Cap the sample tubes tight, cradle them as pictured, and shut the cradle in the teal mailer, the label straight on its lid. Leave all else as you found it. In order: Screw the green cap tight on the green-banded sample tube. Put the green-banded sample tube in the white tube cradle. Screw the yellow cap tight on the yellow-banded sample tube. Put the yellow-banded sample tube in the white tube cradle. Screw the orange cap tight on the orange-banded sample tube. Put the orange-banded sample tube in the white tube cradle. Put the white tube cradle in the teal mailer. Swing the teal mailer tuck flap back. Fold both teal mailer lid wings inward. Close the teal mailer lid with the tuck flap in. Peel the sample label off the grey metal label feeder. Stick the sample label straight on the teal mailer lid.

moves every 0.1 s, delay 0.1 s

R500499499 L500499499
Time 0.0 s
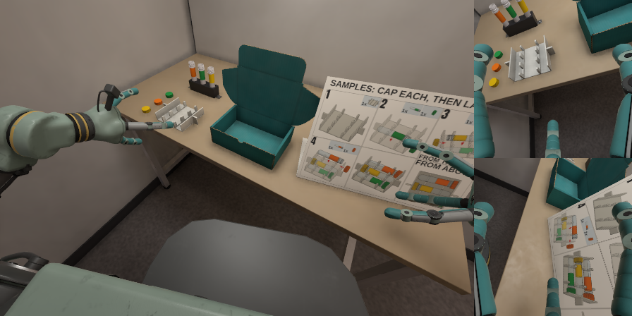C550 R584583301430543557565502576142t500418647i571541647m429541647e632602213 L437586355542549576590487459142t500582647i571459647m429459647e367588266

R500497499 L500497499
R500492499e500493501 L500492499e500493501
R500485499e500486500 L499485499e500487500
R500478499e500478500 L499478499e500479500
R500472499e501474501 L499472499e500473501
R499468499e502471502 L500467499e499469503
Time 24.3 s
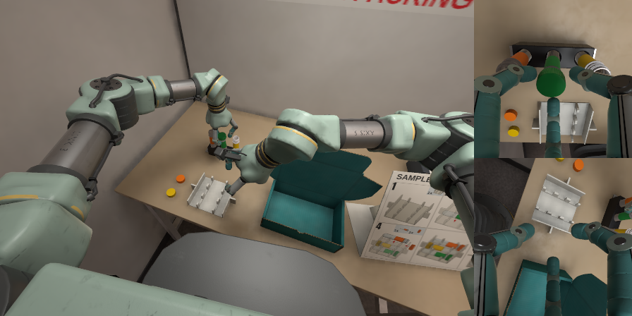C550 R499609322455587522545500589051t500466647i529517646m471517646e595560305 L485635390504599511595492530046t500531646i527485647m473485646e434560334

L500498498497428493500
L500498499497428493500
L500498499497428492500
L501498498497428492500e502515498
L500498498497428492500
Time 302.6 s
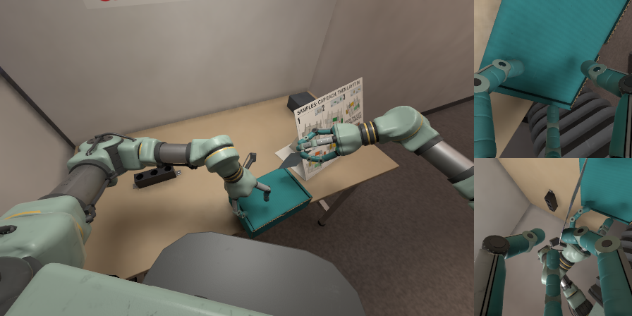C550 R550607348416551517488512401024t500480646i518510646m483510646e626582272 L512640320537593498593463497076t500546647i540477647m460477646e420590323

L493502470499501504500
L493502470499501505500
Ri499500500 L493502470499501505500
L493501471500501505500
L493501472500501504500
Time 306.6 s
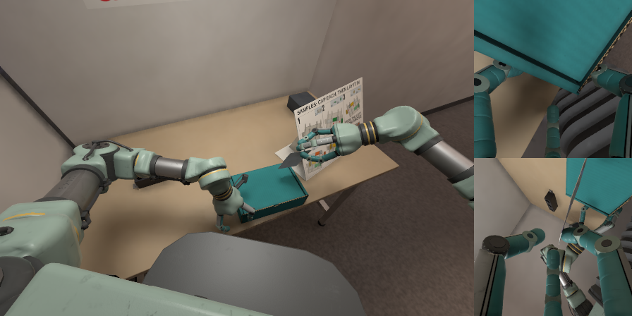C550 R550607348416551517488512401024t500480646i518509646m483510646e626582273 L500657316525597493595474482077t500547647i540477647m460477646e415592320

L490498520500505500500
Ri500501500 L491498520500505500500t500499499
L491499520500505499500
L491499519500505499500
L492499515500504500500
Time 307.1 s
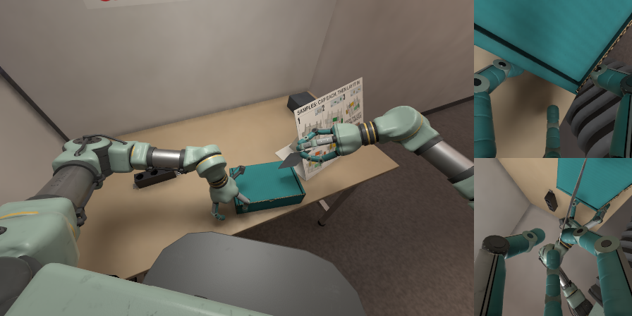C550 R551607348416551517488512401024t500480646i517510646m483510646e626582273 L496657324524597491593474475076t500546646i540477647m460477646e413588321

L495499510
L497499506t500500501
hold
hold
hold
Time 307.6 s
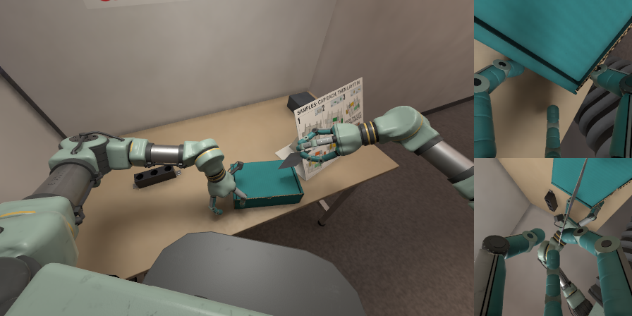C550 R551607348416551517488512401024t500480646i517510647m483510646e627582272 L494657328524597490593474472077t500546647i540477647m460477646e412587321

hold
L498497496t500491500i493504500m507504500
Ri500500501 L496494493t500488500i490506500m510506500
L494489490t500488500i489506500m510506500
L493484489t500487500i489507500m510506500
R497499499i499500500 L494476492t500487500i489507500m510506500
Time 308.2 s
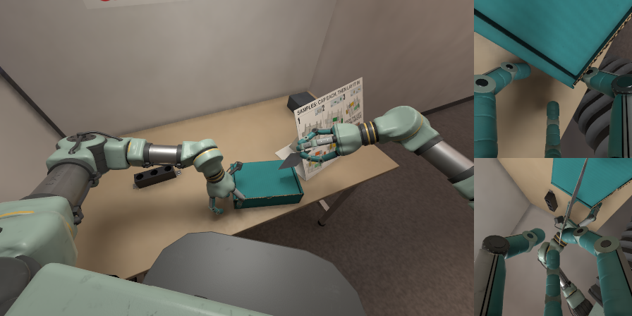C550 R551607348416551517488512401024t500480646i518510647m483510646e626582272 L493655326524597490593474472053t500534647i530482647m469482647e410585321

R494501501500501499500 L495469495t500487500i489507500m510506500
R488503503500502498500 L498463500500500499500t500487500i488507500m510506500
R484505506500504498500 L499462504500499498500t500494500i492504500m511506500
R480506507500504497500i500499499 L502468512500496497500t500495499i494503499m505503500
R478507508500505497500 L504476519500493495500i496502499m505503499
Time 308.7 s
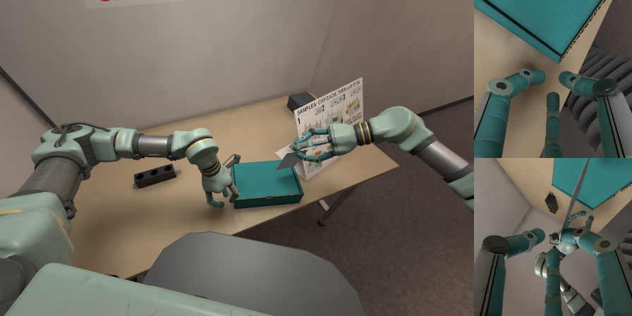C550 R548608349417552518486512402024t500480646i517510647m483510646e625583274 L492643326525596490592473472020t500516647i516491647m483490647e407579322

R477508509501505497500 L507485526500491494500t500494498i493504497m505503497
R477508509501505497500 L508490530501490492500t500499500i499501500m502501500
R476508509501505497500 L509492531500489492500t500496498i494504497m506503497
R477508509500505497500i500501500 L509493532500489491500t500502501i502499501m499500501
R477508509500506497500 L509493533500489491500
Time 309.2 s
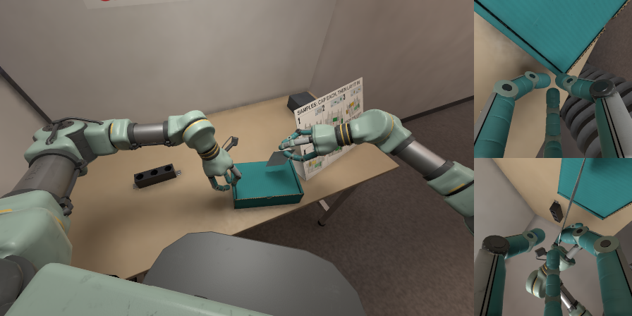C550 R538612353421556524480513403024t500480646i517509646m483510646e621585278 L495636336534594494592465484008t500512646i510494646m489494645e407578322

R477508509500506497500 L509493532500489491500
R478507508501505497500i501500500 L509494530500489491500m499499501
R480507507501504497500 L508494528500490492500
R484505505501503498500 L506495522500493493500
R489503503500503498500 L504496515500495496500
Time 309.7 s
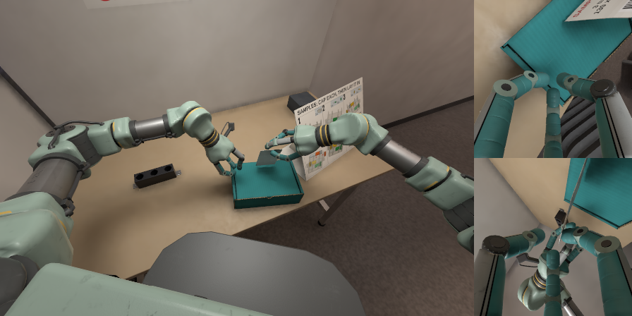C550 R529616358425559530473514405024t500480646i517510646m483510646e616586283 L499634350547588500588453499012t500514647i512493646m488493646e407581321

R494501501
L502498502500499499500
hold
hold
hold
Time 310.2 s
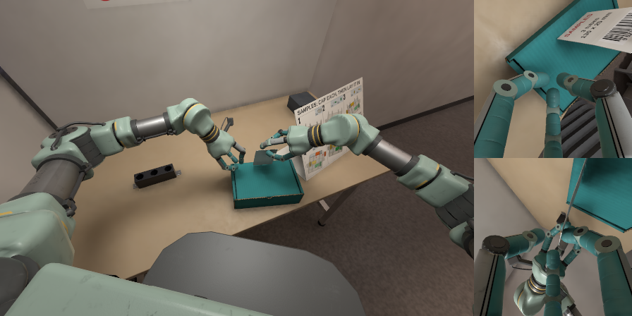C550 R526618359427560532471515405024t500480646i518510647m483510646e614586285 L500633355550587502587450503012t500514647i512493646m488493647e408581321

hold
Ri499500500
hold
R501499499 L500498498
hold
hold
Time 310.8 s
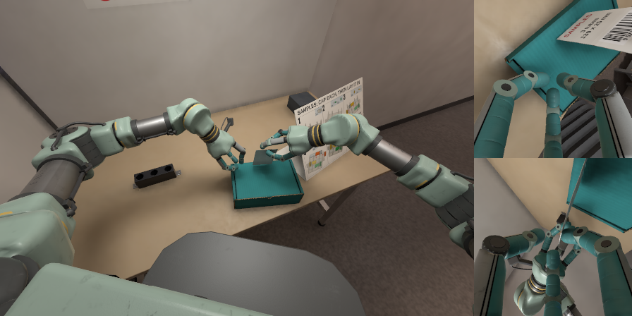C550 R526618359427560532471515405024t500480646i517510646m483510646e614586285 L501633355550586502586450503012t500514647i512493646m488493647e408582321

hold
hold
hold
R500501498502500500500i501500500
R500504497503500499500
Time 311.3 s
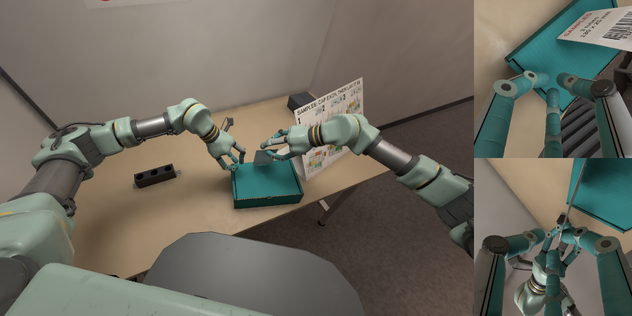C550 R527618359427560532471515406024t500480646i517510646m483510646e614587285 L501633355550587502586450503012t500514647i512493646m488493647e408581321

R500507492504500499500
R500507488504500499500
R501507483504500500500
R501507481505500501500
R502509479506500501500
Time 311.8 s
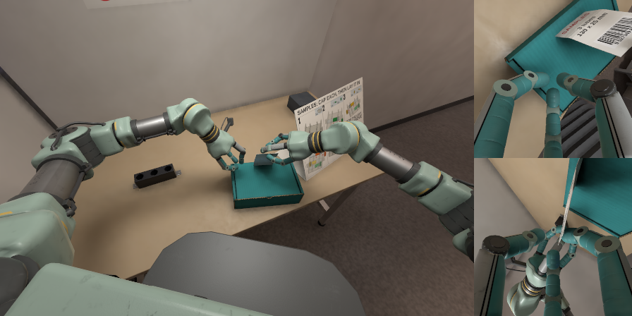C550 R527620356428559535471520406024t500480646i518510646m483510646e616589282 L501633355550587502586450503012t500514647i512493646m488493647e408581321

R502510479507500501500
R501512480508500501500
R501513481508500501500
R501515482508500501500 L501499499
R501516483508500501500i499500500 L503500499
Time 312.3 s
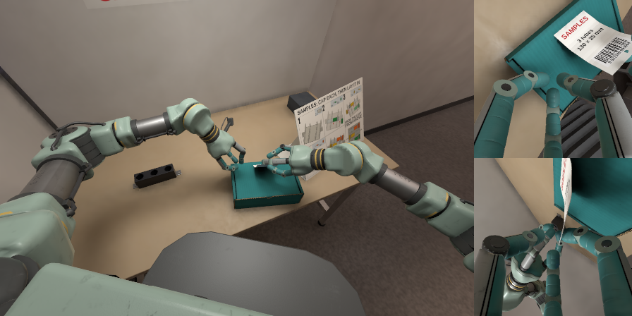C550 R528625348427555541471529409024t500480646i518510646m483510646e620594274 L501633355550587502586450503012t500514647i512493646m488493647e408582321

R501517484507500501500 L508501499
R501518486507500500500 L513503500
R501519488506500500500 L518505500
R500519490506500500500 L522506501
R500516493504500501500 L524507501
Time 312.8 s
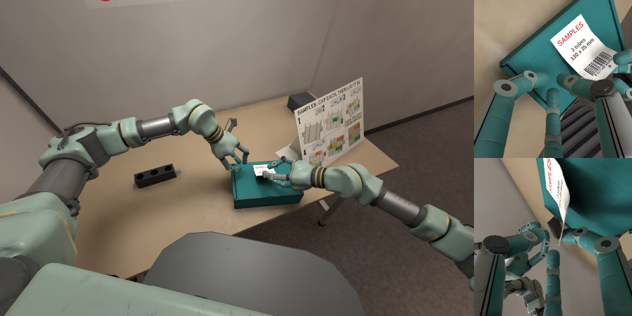C550 R528633343426549546470538412024t500480646i517510646m483510646e621601265 L504634355550587502586450503012t500514647i512493646m488493647e412583323

R500511495503500501500 L526507501
R500505497i500500501 L524507500
Ri501500501 L522506501
L516504500
L511502500
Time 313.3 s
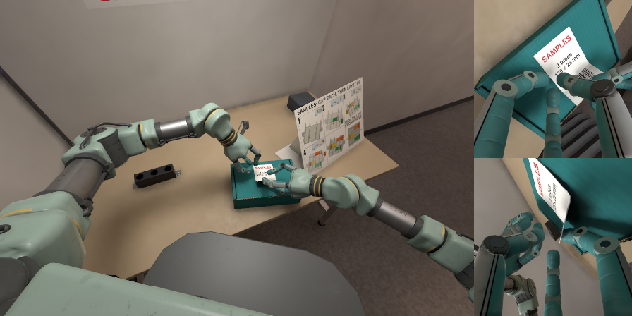C550 R528638341426547548470541414024t500480646i517510647m483510646e621604262 L514638356550587502587450503012t500514647i512493646m488493647e421585325

L505501499
hold
Ri500500499
hold
hold
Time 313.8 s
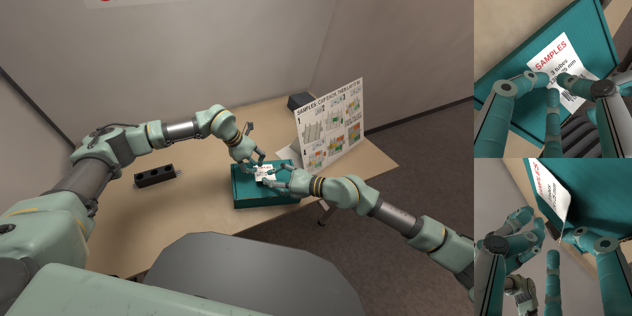C550 R528638341426547548470541414024t500480646i517510647m483510646e621604262 L518639356550587502587450503012t500514647i512493646m488493647e424586326

Ri501499500
hold
L501500498
L503502497
L507505495
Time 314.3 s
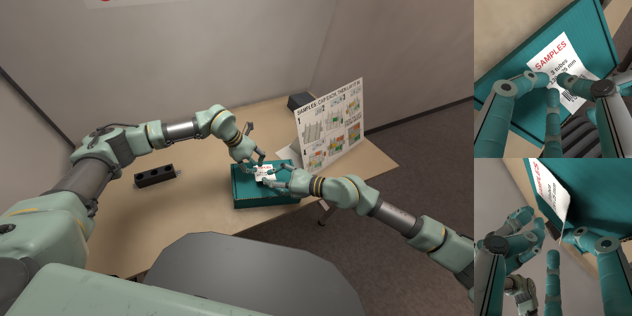C550 R528638341426547548470541414024t500480646i517510647m483510646e621604262 L518639356550587502586450503012t500514647i512493646m488493647e424586326

L510509494
L510511494
L508511495
L504510497
L501510499
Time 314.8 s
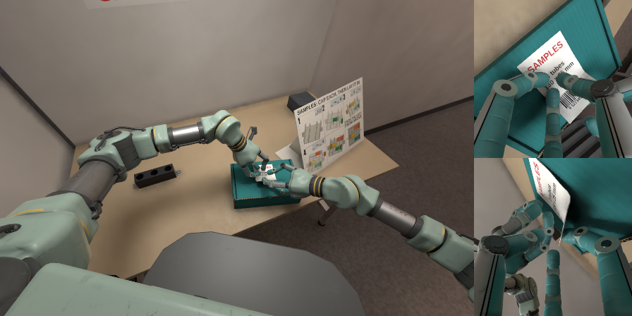C550 R528638341426547548470541414024t500480646i517510647m483510646e621604262 L521643354550587502587450503012t500514647i512493646m488493647e427589326

L500509499
L500507499
hold
hold
Ri498499499 Li501498501m499497501
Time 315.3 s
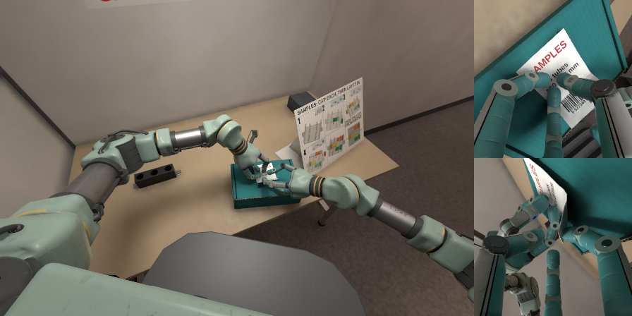C550 R528638341426547548470541414025t500480646i519510647m483510646e621604262 L522646354550586502586450503010t500514647i511495646m489495646e428590325

Lm499496502
Ri497499499 Li501497502m499495502
Ri498500499 Li502496502
Ri499500500 Lm499495502
Li502496502m498495502
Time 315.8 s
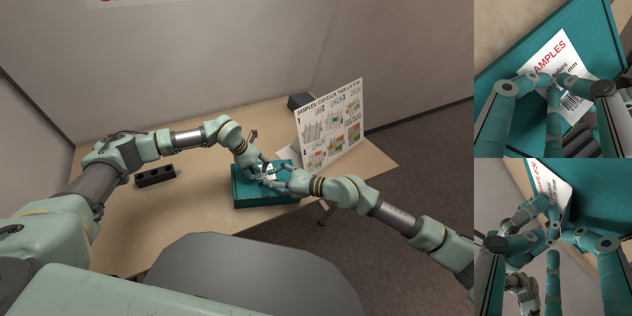C550 R528638341426547548470541414024t500480646i517510646m483510646e621604262 L522646355550586502586450503009t500514647i511495646m489495646e428590325

R499500499498500499500 Li503495502
R499500498495500499500 Li503495503m498494502
R499500498492500499500
R499501497489500499500 Li503495503
R499501497487500499500 Li504494503m497494502
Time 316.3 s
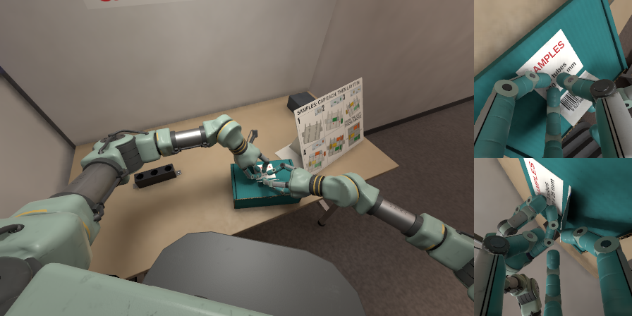C550 R528638341426549546470538412024t500480646i517510647m483510646e621603263 L522646355550586502586450502010t500514647i511494646m489494646e428590326

R499501497486500499500
R499502497486500499500 Lm497494502
R499502497486500498500 Li505494503
R499502496485500498500 Lm497493502
R499501497486500498500 Li506494503
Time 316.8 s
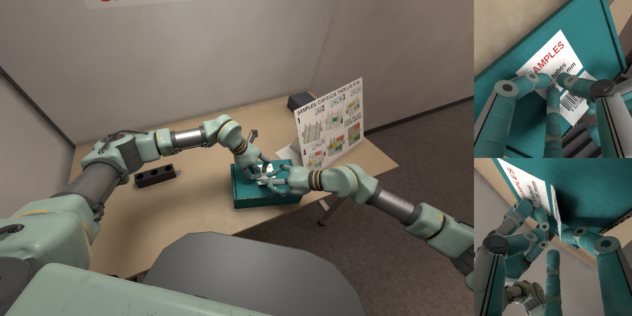C550 R528640340427558536471520407024t500480646i517510647m483510646e620600268 L522646355550586502586450502010t500514647i510494646m488494646e428590326

R499502497486500499500
R499501497489500499500 Li506494503m497494503
R499501497492500499500 Lm497494503
R500500498495500499500 Li507494504
hold
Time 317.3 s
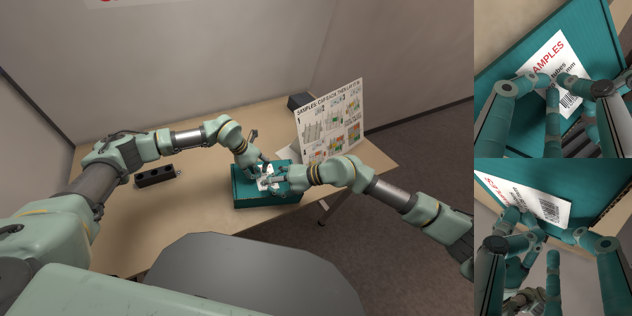C550 R528641338428565524471503404024t500480646i517510647m483510646e619597273 L522646354550586502586450502010t500514647i511493646m489493646e428590325

Li507493504
Lm496494503
Lm495494503
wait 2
R499499500
Li508493504
Lm494494503
R499499500
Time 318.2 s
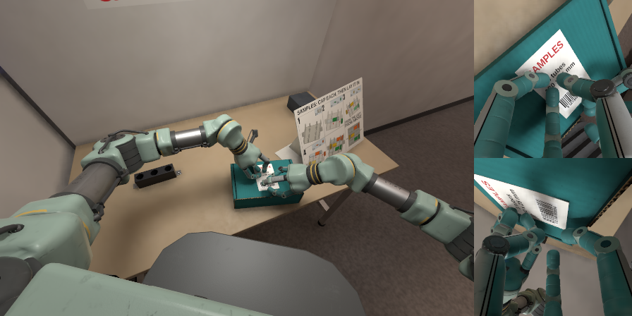C550 R528641338429566523471501404024t500480646i517510647m483510646e618597274 L522645355550586502586449502010t500514647i511493646m489493647e428590326

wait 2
R500496499 Li509493504m493494503
R501492498
R504485496500500499500
R506480494e510485500 Li509492504
R512476493501503496500e514480498
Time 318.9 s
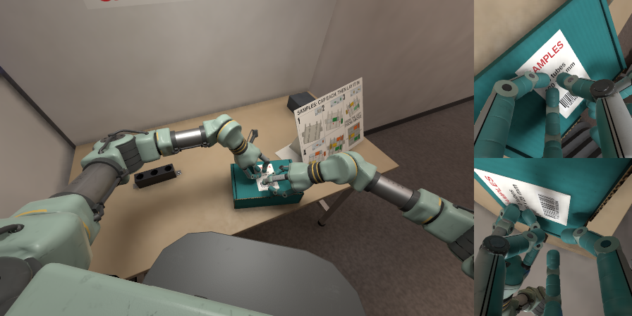C550 R529639338429567523471501404024t500480646i517510647m483510646e619596273 L522645355550586502586449502011t500514647i511493646m489493647e428590326

R517476491503505492500 Lm493494503
R524476490504509486500 L498501498i510492504
R529477489505511482500 L498497498
R533478489506513480500 L498493499
R534478489507514479500 L498490499
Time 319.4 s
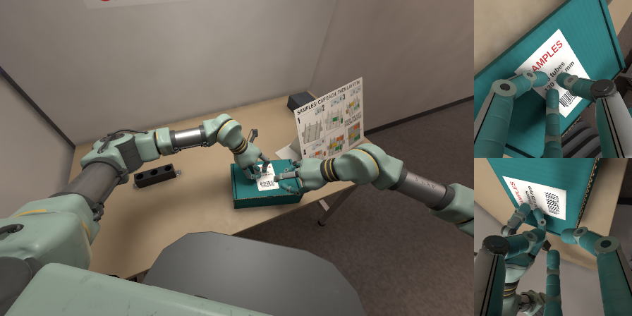C550 R540628334447577535460514409024t500480646i517510647m483510646e627584271 L522644354550586502586450502018t500514647i516490648m484490648e427590326

R534478488507515479500 L499490499i505496502m498498501
R534477488507515479500 Li501499500m503503498
R534477488506515479500 L503495494i494505498m505505498
R533478489506514479500 L506497489i492506497m505505498
R529481490505512481500 L509498484
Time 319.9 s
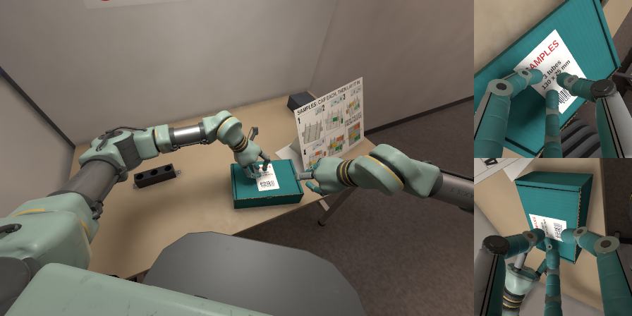C550 R555620330478584550450534420024t500480646i517510647m483510646e631575270 L522642353550587502587450503018t500514647i517489649m486491648e427588326

R523485492504510484500e499477511 L511499482
R518487493503508487500e497463514 L512499482
R514490495503506489500e495451516 L511499483
R512491496503505491500e495445514 L509499485
R508494496e495458509 L505501489
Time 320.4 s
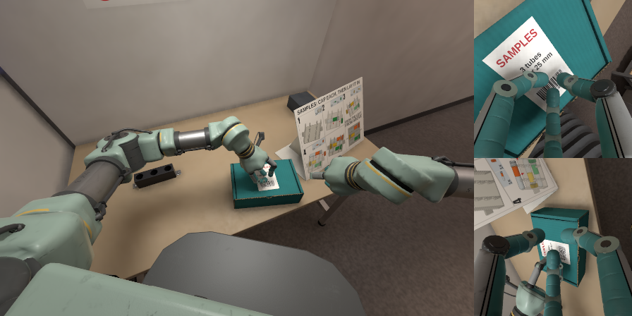C550 R565615327502582557449550430024t500480646i517510647m483510646e630561274 L527642347550587502587450503013t500514647i512492647m488493647e429590326

R505496497500502497500e497477505 L502503494e504506498
L500506498e503507497
L500510499
L500510499
L500507499
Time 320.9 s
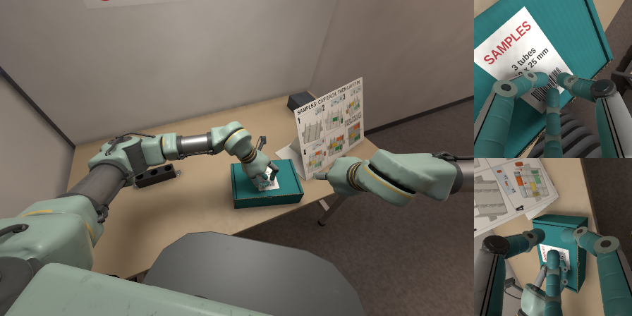C550 R567614327506582557449552431024t500480646i517510647m483510646e629550276 L528645345550587502587450503012t500514647i512492647m488493647e431592325

L499504499
Lm500499500
hold
hold
R500499500t500493500i507503500m494503500 L499499498t500507500i507494501m494494501
R501498500t500484500i514508500m487507500 L499495498t500515500i517488500m484488500
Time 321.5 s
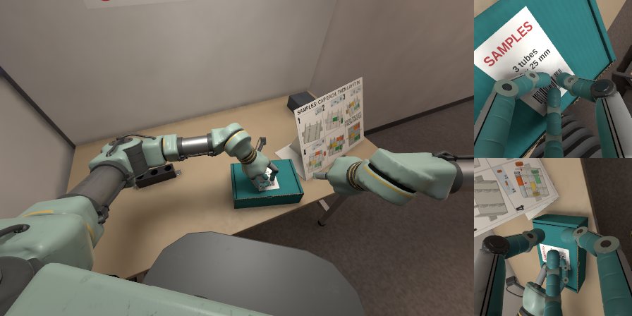C550 R567614327506582557449552431024t500480647i517510647m482510646e629550277 L528646345550586502586450502010t500514647i511495646m488495646e431593325

R504497501 L498487498t500520500i525483500m476483500
R507496502 L495479498i524484499m476484499
R509495503 L486474497i518488499m486491499
R510495503 L474472495i502500501m499501501
R511495503 L460472494i494505501m505504501
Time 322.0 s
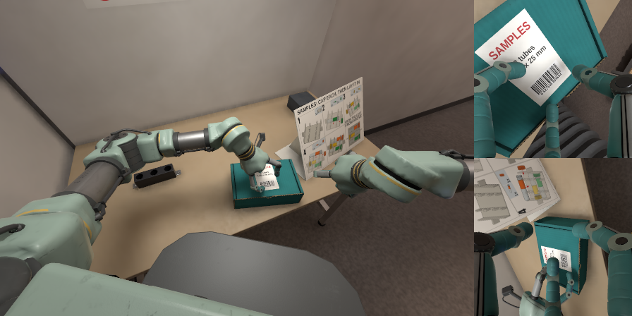C550 R570613328506582557449552431055t500464647i531518647m470517646e631550273 L524638344550587502587450503067t500535647i539476645m463478646e426589326

R510495503 L450472492i492506501m506505501
R510495503 L444472491
R509496503 L442472490
R507497502 L442471490
R505497501 L443472490
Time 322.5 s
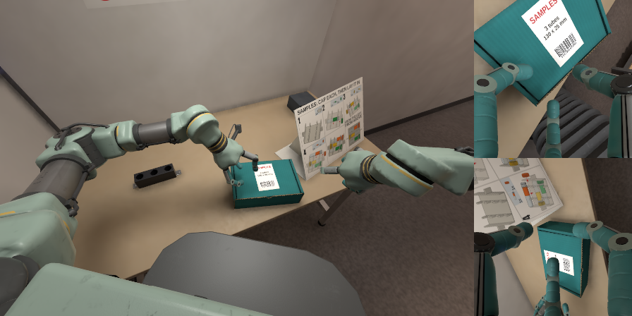C550 R574611330506582557449552431055t500464647i531518647m470517646e634550270 L505628341550586502586450503055t500535647i531482646m469482647e410582322

R502498500 L445473491
L450475491
L461480493
L473486495
L486493497
